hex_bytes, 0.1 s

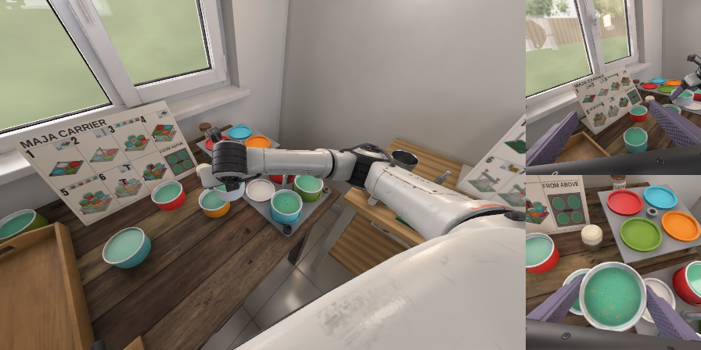R -112 421 383, -20 81 55, 94 0 34, 104. L -443 208 -15, -5 22 97, 100 1 5, 128. Base. Camera 547, 0 72 70, 100 0 0

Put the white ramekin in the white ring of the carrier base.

8228F485D7428008FC4A0800800800800800800000800800800
